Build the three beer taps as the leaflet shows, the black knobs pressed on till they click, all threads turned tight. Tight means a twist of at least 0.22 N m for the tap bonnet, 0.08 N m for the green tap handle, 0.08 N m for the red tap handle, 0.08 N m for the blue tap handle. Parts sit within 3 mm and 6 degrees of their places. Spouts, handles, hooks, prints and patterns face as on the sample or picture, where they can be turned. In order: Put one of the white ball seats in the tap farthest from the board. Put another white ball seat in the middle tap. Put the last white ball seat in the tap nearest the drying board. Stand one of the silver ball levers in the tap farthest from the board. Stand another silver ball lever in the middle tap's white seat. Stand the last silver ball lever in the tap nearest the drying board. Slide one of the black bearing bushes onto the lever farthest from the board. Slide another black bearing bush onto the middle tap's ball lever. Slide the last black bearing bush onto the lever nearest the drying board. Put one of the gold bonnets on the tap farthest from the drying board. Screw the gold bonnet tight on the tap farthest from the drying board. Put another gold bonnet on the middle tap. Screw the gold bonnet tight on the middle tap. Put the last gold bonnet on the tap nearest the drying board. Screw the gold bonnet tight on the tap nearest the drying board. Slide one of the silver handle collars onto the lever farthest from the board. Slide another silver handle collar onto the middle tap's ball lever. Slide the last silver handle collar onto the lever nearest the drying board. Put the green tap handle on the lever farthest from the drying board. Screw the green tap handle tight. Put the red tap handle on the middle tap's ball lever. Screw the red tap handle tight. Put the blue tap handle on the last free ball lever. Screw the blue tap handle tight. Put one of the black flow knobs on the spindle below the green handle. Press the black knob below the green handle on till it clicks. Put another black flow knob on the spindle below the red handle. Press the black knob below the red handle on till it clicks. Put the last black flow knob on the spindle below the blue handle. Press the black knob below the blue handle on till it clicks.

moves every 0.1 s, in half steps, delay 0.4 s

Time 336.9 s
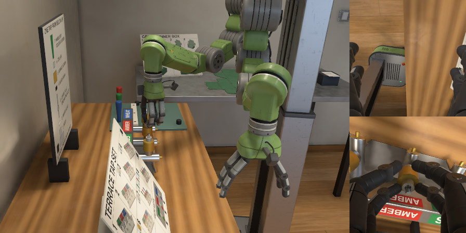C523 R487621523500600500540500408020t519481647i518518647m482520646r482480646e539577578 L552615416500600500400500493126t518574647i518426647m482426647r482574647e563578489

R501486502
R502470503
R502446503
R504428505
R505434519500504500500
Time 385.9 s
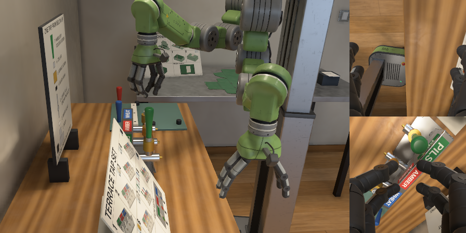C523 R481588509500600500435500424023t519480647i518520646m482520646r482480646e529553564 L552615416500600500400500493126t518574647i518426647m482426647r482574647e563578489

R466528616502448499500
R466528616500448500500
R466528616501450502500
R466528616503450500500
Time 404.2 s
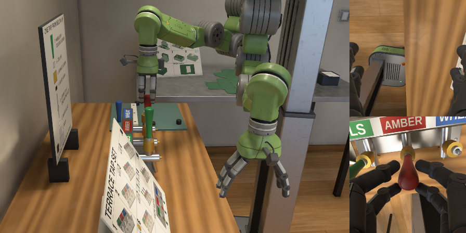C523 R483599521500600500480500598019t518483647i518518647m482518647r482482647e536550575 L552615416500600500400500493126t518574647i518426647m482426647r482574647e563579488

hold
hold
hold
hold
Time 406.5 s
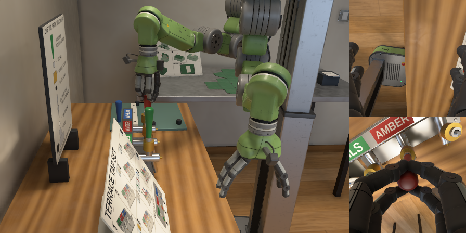C523 R483599521500600500561500579000t520495645i518506646m482506645r482494645e534559574 L552615416500600500400500493126t518574647i518426647m482426647r482574647e563578488

R501498502500604500500e499500498
R501498502500604500500e499498498
R501496502500606500500e500498497
R501496502500606500500e500500497
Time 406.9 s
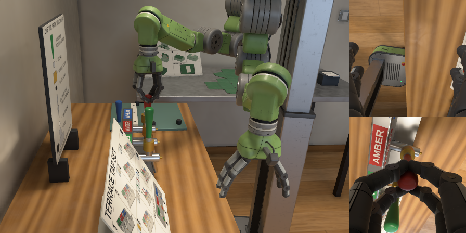C523 R483599521500600500597500523000t520495645i518506646m482506645r482494645e534558574 L552615416500600500400500493126t518574647i518426647m482426647r482574647e563578488

R501498502500604500500e500500497
R501498502500604500500e500498497
R501496502500604500500e500498497
R501496502500604500500e500500497
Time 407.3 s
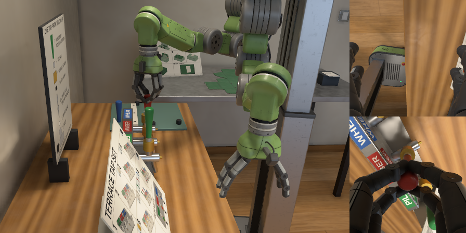C523 R483599521500600500584500446000t520495645i518506646m482506645r482494645e534558574 L552615416500600500400500493126t518574647i518426647m482426647r482574647e563578488

R501498502500604500500e502500499
R502498503500604500500e500500497
R502498503500606500500e500500497
R501498502500606500500e500500497
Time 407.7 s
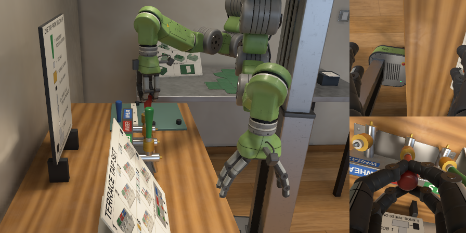C523 R483599521500600500521500402000t520495645i518506646m482506645r482494645e534558574 L552615416500600500400500493126t518574647i518426647m482426647r482574647e563578488

R503496500500604500500e502498499
R502496503500604500500e502498499
R502498503500604500500
R503498500501598502500
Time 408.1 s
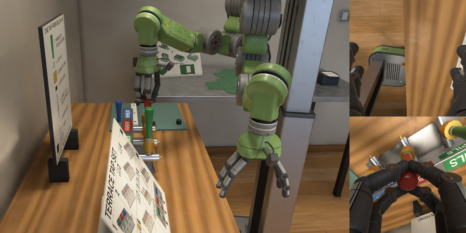C523 R483599521500600500436500423000t520495645i518506646m482506645r482494645e534558574 L552615416500600500400500493126t518574647i518426647m482426647r482574647e563578488

R503496500501560502500
R504496502498520501500
Rt499513493i500480489m500482490r500519490
Rt499511495i500484492m500486493r500515493
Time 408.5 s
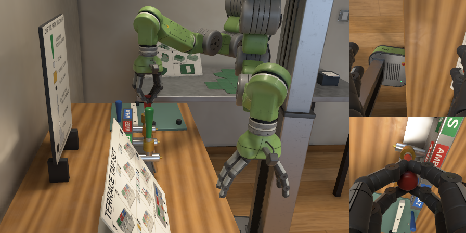C523 R483600521500600500402500480000t520495645i518506646m482506645r482494645e534560574 L552615416500600500400500493126t518574647i518426647m482426647r482574647e563578488

hold
hold
R501498502t499509495i500486493m500488494r500513494
Rt499500498i500496497m500497498r500504498
R501498502500498500500t499491500i500507500m500507501r500493501
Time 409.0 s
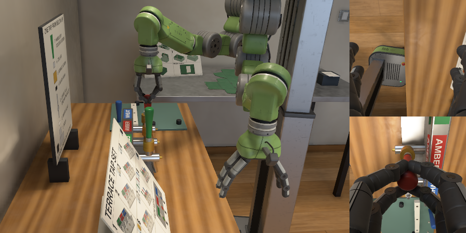C523 R483599521500600500401500488000t520495646i518506646m482506645r482494645e534561574 L552615416500600500400500493126t518574647i518426647m482426647r482574647e563578488

Rt499488501i500511501m500511502r500489502
Rt499488502i500512501m500512502r500488502
R504498502500492500500t499491501i500509501m500510501r500489501
R504498502500454500500t500497500i500503500m500503500r500495500
R504500502500416500500t500501500r500500499
R502500503500398500500i500499500r500502500
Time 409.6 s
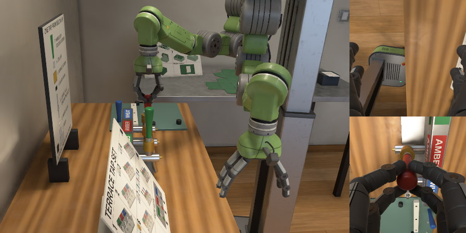C523 R482599521500600500401500487011t519486646i518513646m482513646r482487646e534561574 L552615416500600500400500493126t518574647i518426647m482426647r482574647e563578488

R502498503500394500500m500499500
R502498503500394500500i500499500
R502500503500396500500
R501500502500396500500
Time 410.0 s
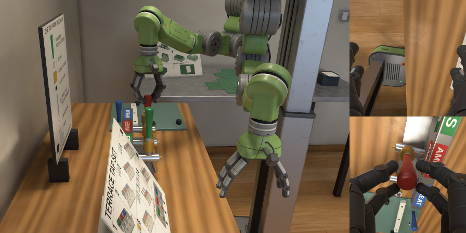C523 R483599521500600500421500438020t519482647i518519647m482518647r482481646e535559574 L552615416500600500400500493126t518574647i518426647m482426647r482574647e563578488

R501498502500394500500
R502496503500394500500e499494498
R502498503500396500500
R501498502500396500500e499500498 Le500498497
